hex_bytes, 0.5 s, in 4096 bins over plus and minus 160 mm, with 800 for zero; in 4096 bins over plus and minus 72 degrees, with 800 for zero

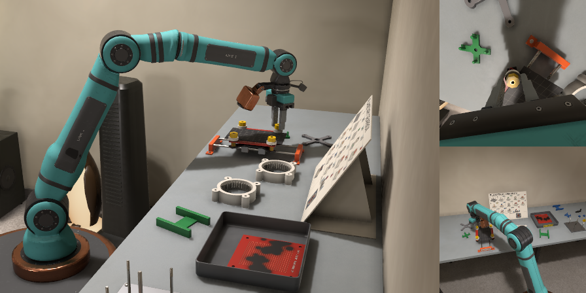R 219 596 1816, 0 100 0, 49 0 -87, 34. Base. Camera 687, 1 35 94, 100 -2 0

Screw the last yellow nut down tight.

7FE7FC8097FE7FC4E4B03800800800
